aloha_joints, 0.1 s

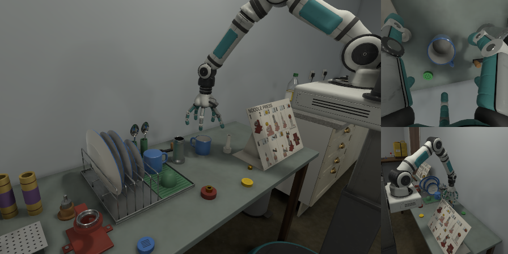R joints -20 51 95 0 34 -1, 582 195 167, 0 0 -100, 94 35 0, 154, tips 0 -104 140, 71 -23 147, 45 61 147, -44 61 147, -72 -23 146. Torso joints 874. Base. Camera -154 950 552, 69 -63 -37, -66 -75 6
[-0.354, 0.886, 1.666, 0.008, 0.588, -0.014, 0.97, 0.000, -0.104, 0.140, 0.071, -0.023, 0.147, 0.045, 0.061, 0.147, -0.044, 0.061, 0.147, -0.072, -0.023, 0.146, 0.874, 0.000, 0.000, 0.000]

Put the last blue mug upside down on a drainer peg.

[-0.351, 0.928, 1.643, 0.007, 0.571, 0.005, 0.98, 0.000, -0.104, 0.139, 0.071, -0.023, 0.147, 0.045, 0.061, 0.147, -0.045, 0.061, 0.147, -0.072, -0.023, 0.147, 0.874, 0.000, 0.000, 0.000]
